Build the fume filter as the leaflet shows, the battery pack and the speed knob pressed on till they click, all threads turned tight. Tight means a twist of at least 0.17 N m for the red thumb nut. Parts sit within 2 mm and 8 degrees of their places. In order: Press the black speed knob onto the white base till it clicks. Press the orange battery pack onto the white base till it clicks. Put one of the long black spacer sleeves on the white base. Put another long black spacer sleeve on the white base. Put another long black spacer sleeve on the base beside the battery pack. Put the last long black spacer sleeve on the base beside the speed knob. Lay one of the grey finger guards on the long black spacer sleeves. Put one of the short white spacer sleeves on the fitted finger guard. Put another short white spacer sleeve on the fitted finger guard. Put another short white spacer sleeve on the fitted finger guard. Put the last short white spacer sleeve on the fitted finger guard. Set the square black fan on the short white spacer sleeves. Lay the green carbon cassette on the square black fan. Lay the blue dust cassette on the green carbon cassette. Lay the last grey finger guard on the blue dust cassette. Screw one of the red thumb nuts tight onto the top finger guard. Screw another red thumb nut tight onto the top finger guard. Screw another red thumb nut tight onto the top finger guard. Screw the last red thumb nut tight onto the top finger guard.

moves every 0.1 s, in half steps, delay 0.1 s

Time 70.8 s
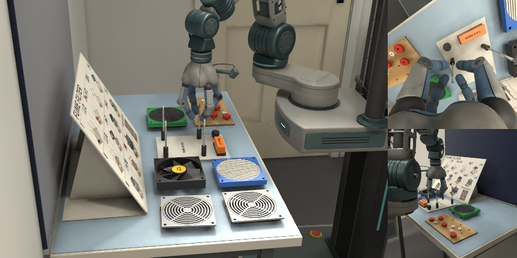C526 R506650588499600500410499456033t500474658i526500658m500526658r474500657e550547629

R499420473502502499500t500464500i537500500m500537500r464500500
R497448449502506499500t500464500i539500500m500539500r462500500
R494476419502510499500t500475499i528500499m500528499
R492492395500512500500i516500499
R490500380500512500500r493500499
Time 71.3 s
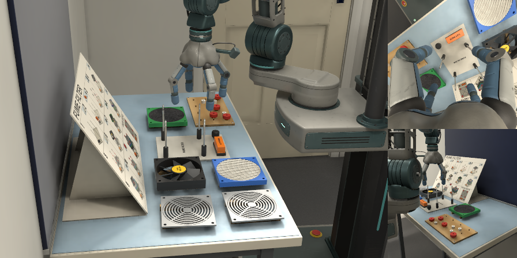C526 R505635575500600500408500461126t500427658i572500658m500572658r429500658e552546628

R490500375500514500500
R492500374500514500500
R493500376498514501500
R491502377498512501500
R491502377498512501500e469534403
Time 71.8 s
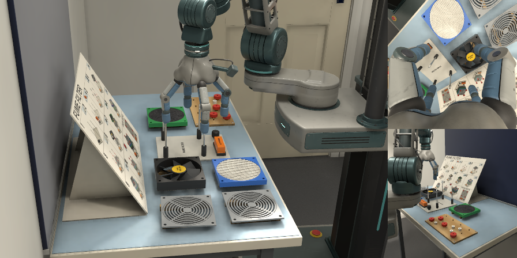C526 R503635542500600501404500473132t500425657i575500658m500575657r424500657e541550603

R490512375498514501500
R492524379498514501500
R492548383498512501500
R493570392498510501500
R492584404498510501500
